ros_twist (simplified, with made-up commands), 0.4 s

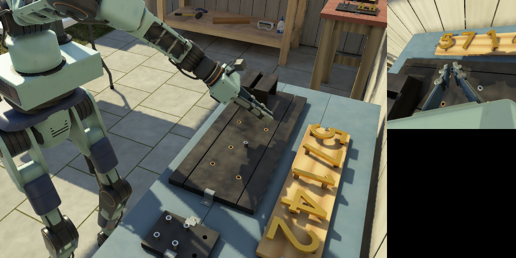R 585 344 75, 67 42 -61, 53 -85 0, 12. Base. Camera 940 -419 633, -51 62 -60, 78 63 0

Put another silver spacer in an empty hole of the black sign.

twist: {linear: {x: -0.007, y: 0.036, z: -0.022}, angular: {x: -0.01, y: 0.00, z: 0.06}}
gripper: {position: 0.000}
cmd_vel: {linear: {x: 0.000, y: 0.000}, angular: {z: 0.000}}
